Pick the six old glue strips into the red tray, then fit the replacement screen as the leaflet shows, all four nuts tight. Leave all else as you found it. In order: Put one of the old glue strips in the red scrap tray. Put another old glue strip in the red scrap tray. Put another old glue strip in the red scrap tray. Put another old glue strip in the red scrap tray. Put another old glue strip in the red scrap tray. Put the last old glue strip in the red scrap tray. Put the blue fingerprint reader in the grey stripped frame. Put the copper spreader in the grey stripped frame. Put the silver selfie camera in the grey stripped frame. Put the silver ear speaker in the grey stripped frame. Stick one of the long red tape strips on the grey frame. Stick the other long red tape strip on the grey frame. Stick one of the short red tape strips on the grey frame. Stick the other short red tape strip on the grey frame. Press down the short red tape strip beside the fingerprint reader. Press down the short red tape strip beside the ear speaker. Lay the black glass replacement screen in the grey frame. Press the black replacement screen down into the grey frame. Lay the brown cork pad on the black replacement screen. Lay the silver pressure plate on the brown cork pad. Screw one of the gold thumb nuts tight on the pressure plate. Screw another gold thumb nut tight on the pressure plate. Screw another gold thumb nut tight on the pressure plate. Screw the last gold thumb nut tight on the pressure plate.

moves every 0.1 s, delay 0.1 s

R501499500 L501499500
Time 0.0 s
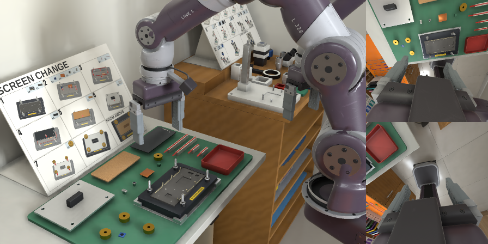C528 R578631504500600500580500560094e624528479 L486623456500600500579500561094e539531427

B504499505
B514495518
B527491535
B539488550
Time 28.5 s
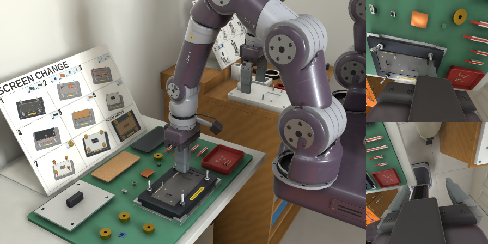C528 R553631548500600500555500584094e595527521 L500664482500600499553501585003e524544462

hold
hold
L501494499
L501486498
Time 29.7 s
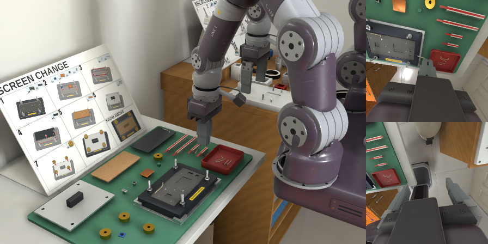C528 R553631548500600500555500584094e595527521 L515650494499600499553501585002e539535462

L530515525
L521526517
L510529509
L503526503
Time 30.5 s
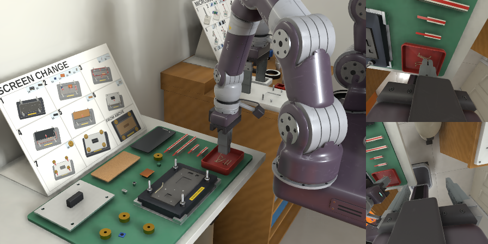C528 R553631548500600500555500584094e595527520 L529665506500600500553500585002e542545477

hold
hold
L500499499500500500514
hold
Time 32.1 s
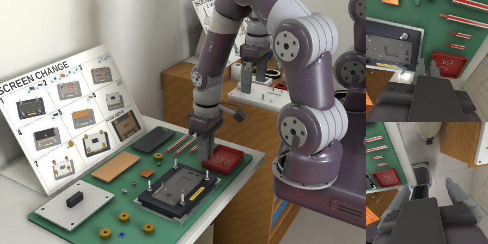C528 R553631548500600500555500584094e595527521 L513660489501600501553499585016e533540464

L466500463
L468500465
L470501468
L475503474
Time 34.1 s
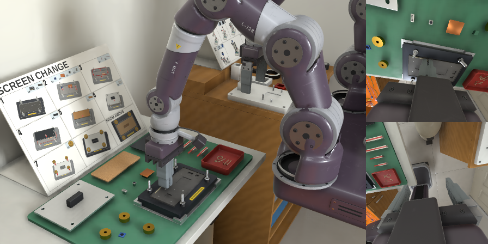C528 R553631548500600500555500584094e595527521 L489663465500600500553500585002e518543451

L501494499
L502485498500500500507
L506474500500500500507
L511466505
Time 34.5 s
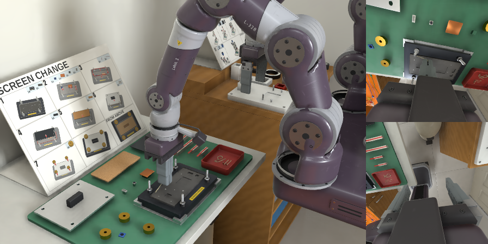C528 R553631548500600500555500584094e595527521 L489660464500600500553500585002e520541450

L522474519
L532488533
L535496540
L536498541
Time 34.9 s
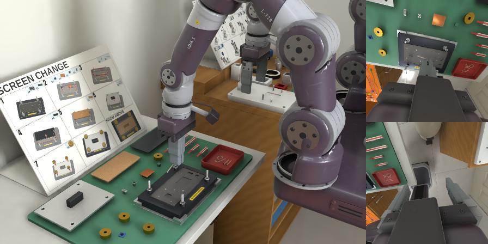C528 R553631548500600500555500584094e595527520 L498650472499600499553502585002e531535451

L536499540
L536500540
L537500540502500499500
L536501540
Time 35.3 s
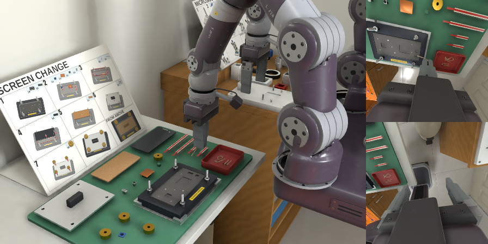C528 R553631548500600500555500584094e595527520 L513650491499600498553502585002e538535460

L531512535
L524524527
L514529515
L506528505
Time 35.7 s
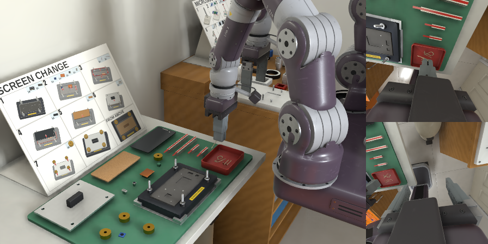C528 R553631548500600500555500584094e595527520 L526655506499600499553501585002e543540471

L501522500
L500514499
L501506499
hold
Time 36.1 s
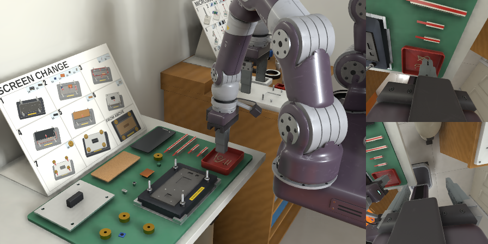C528 R553631548500600500555500584094e595527520 L527665507500600500553500585002e541546477

hold
hold
L500499499500500500514
hold
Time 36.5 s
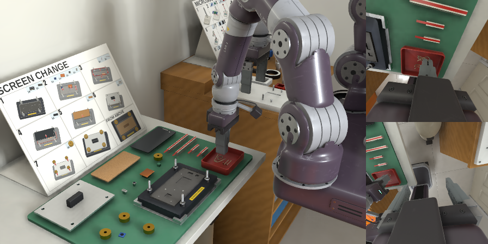C528 R553631548500600500555500584094e595527520 L527666507500600500553500585005e541546477

hold
hold
L499498497
L496495493
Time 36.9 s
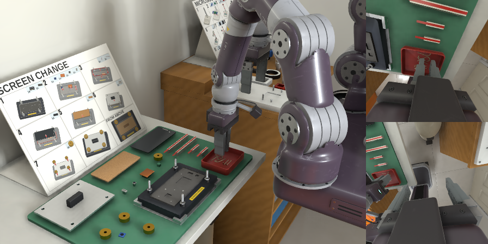C528 R553631548500600500555500584094e595527520 L527665507500600500553500585016e541546477

L489494484
L481495473500499500500
L474498465500498500507
L470499461500497500500
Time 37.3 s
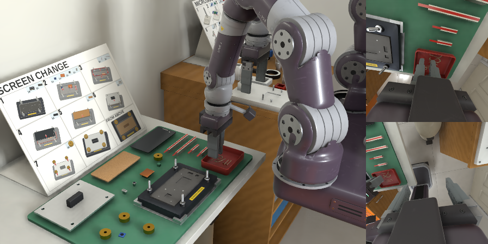C528 R553631548500600500555500584094e595527521 L521664499500600500552500585018e538544472

L469500459499497500500
L468500458499497501500
L469500457499497501500
L469499457499496501500
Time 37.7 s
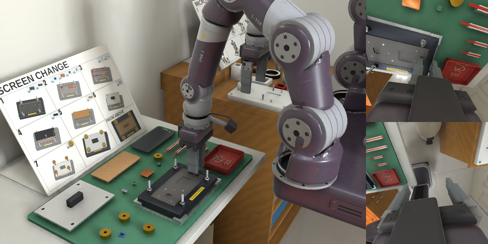C528 R553631548500600500555500584094e595527521 L507664481501600501548499588023e529542462

L469499458499496501500
L469499458499496501500
L468499458499496501500
L468499458499496501500
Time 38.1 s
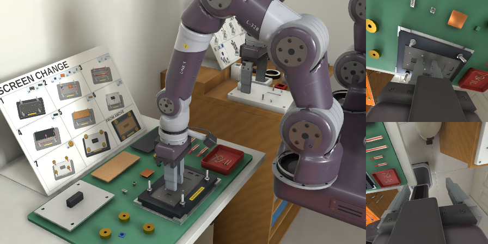C528 R553631548500600500555500584094e595527520 L493664462501600501543499590023e520542451

L469500458499496501500
L468499458499497501500
L469499459498497500500
L471499461
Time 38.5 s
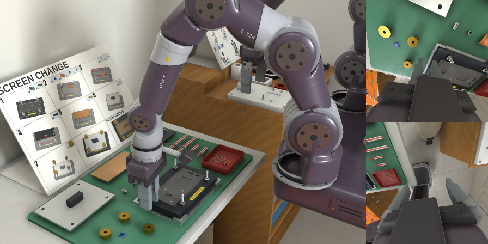C528 R553631548500600500555500584094e595527520 L478664444501600501539499592023e513544439

L474500466499498501500
L479502472
L485504480499499501500
L492506488
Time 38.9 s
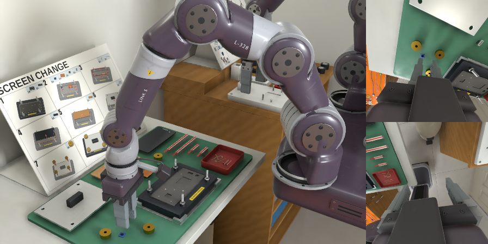C528 R553631548500600500555500584094e595527520 L468665431501600501536499593023e507548431

L497505495
hold
hold
hold
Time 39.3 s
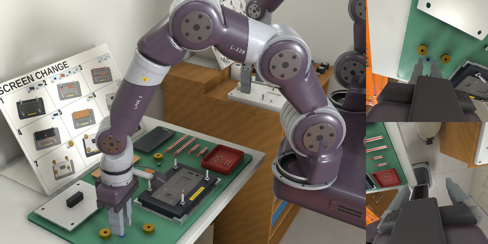C528 R553631548500600500555500584094e595527520 L466666429500600500536500593023e505550429

hold
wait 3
L501499499
hold
L501499500
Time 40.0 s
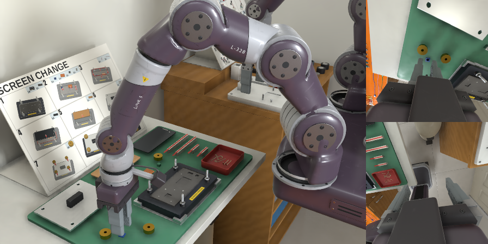C528 R553631548500600500555500584094e595527520 L466666428500600500536500593023e505550429

hold
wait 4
L502504501500500500497
L502509501
L501509501
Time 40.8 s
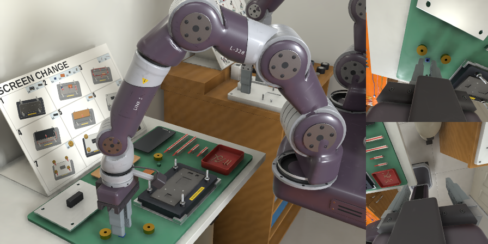C528 R553631548500600500555500584094e595527520 L466668429500600500536500593020e504551429

L501507501
hold
L501500500
hold
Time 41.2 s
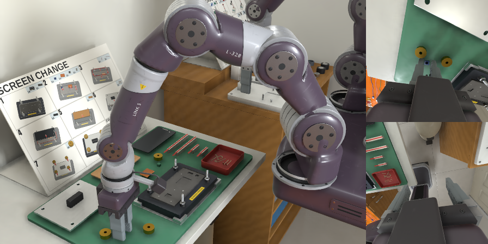C528 R553631548500600500555500584094e595527520 L466671429500600500536500593020e503553429

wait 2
L501500500
hold
L501500500
L501501500
L501501500
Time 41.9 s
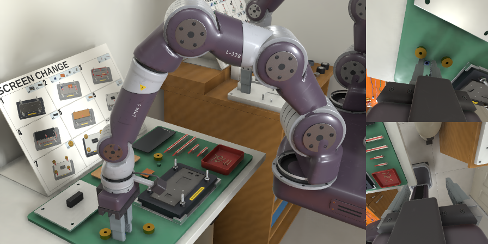C528 R553631548500600500555500584094e595527520 L466671429500600500536500593020e502554429

L501501500
L501501500
L501499500
hold
hold
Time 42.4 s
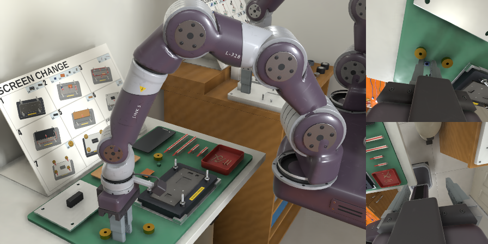C528 R553631548500600500555500584094e595527521 L466672429500600500536500593020e502554429

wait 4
L501499500500500500497
hold
L501499500500500501497
hold
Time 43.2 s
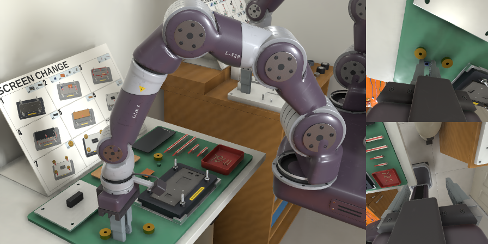C528 R553631548500600500555500584094e595527520 L466672429500600500536500593014e502554429

L501498500500500500497
hold
hold
hold
L501492499
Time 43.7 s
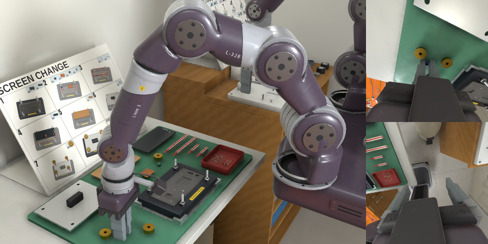C528 R553631548500600500555500584094e595527520 L466672429500600500536500593012e502554429

L503485501500500500496
L511479510500501500509
L520478521500503500500
L528485530500506500500
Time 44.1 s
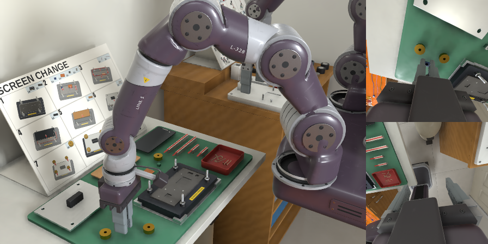C528 R552631548500600500555500584094e595527520 L468666431500600500537500593012e506549431

L533494536500509499500
L534499537500509499500
L533500535501508499500
L528500529501506499500
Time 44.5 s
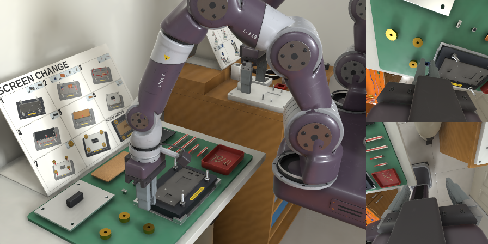C528 R553631548500600500555500584094e595527520 L481662445499600499547502588013e514543440

L522502523501505499500
L515504515
L508505508
L504503503
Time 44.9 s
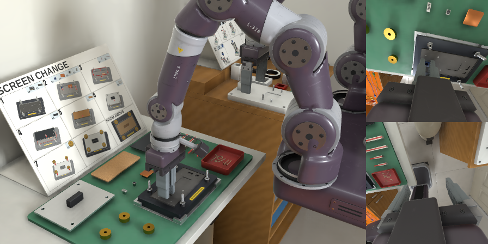C528 R553631548500600500554500584094e595527520 L490663456500600499553501585013e518542446

hold
hold
hold
hold
hold
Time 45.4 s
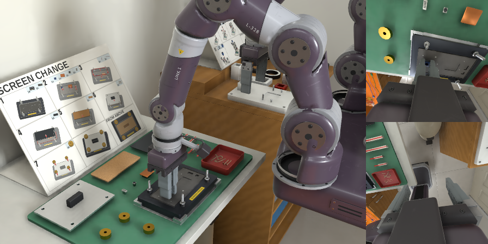C528 R553631548500600500555500584094e595527520 L491664457501600500553500585013e518543447

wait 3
L501500500
L502501500500500501500
L502501500
L501501500
hold
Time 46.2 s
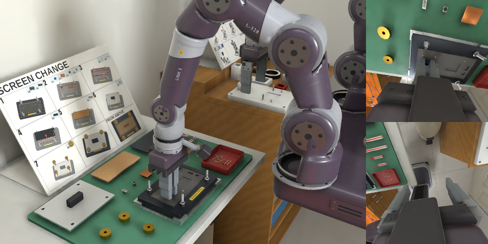C528 R553631548500600500555500584094e595527520 L491665457500600499553501585013e518543447

L500501500
hold
L501501500
L501499500
hold
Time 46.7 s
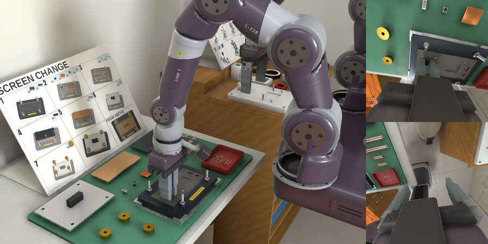C528 R553631548500600500555500584094e595527521 L491665457500600500553501585013e517544447

hold
hold
hold
hold
L501499499
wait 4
L501499499500500500510
L501499499500500500504
hold
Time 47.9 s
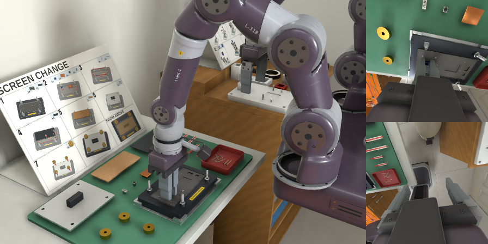C528 R553631548500600500555500584094e595527520 L491665457500600500553501585021e518544447

hold
L501496500
L501490500
L497485508
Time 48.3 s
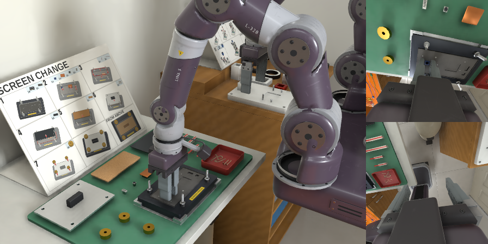C528 R553631548500600500555500584094e595527520 L491665457500600499553501585017e518543447

L490483521
L484487532
L479494540
L477499543500500500528
